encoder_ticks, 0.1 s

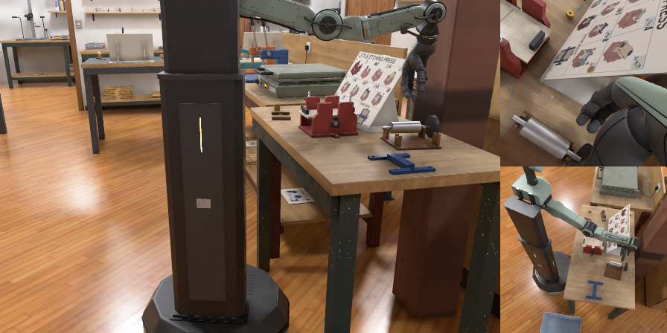R joints 89 65 38 12 -106 -97, 96 -703 1052, -42 -7 -91, 89 17 -43, 56, tips 20 19 149, 31 94 150, 8 94 150, -14 48 80. Torso joints 688. Base. Camera -1507 -285 1300, 94 9 -32, 10 -100 0
3066,2792,2482,2185,846,943,56,20,19,149,31,94,150,8,94,150,-14,48,80,688,0,0,2048

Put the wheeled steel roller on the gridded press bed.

3066,2795,2485,2185,840,944,56,20,18,149,31,94,150,8,95,150,-14,48,79,663,0,0,2048
